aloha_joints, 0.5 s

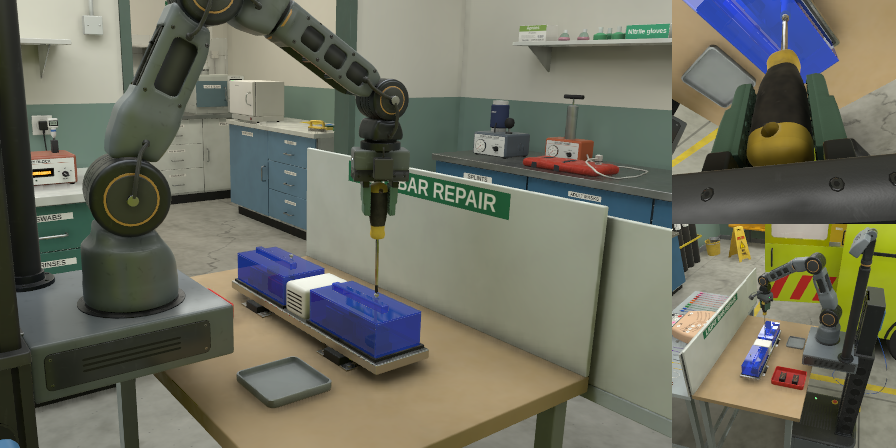R joints 10 17 106 0 57 -70, 482 -72 272, 0 0 -100, 86 -51 0, 33. Torso joints 581. Base. Camera -241 -951 513, 57 79 -23, 81 -58 2
[0.171, 0.297, 1.855, 0.005, 0.988, -1.215, 0.35, 0.581, 0.000, 0.000, 0.000]

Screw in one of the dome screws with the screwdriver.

[0.173, 0.304, 1.865, 0.004, 0.967, -1.730, 0.17, 0.581, 0.000, 0.000, 0.000]
